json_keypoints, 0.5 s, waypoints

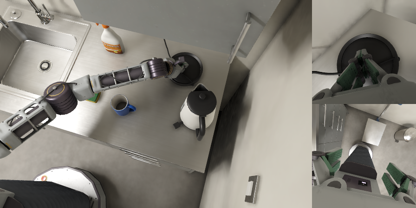R 352 23 1323, 0 0 -100, 0 -100 0, 112. L 598 931 956, 38 54 -75, 82 -57 1, 0. Camera 689 383 2035, -14 29 -95, 95 30 -5
{"right": {"points": [352.1, 23.4, 1442.6, 351.8, 89.2, 1322.5, 351.9, -42.7, 1322.7]}, "left": {"points": [551.7, 866.1, 1045.8, 605.9, 925.2, 955.9, 589.4, 936.6, 955.7]}}

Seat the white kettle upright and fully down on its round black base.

{"right": {"points": [351.4, 23.1, 1442.8, 351.1, 88.9, 1322.7, 351.2, -43.1, 1322.9]}, "left": {"points": [531.2, 849.9, 1051.1, 584.4, 901.4, 956.2, 568.3, 913.5, 955.8]}}
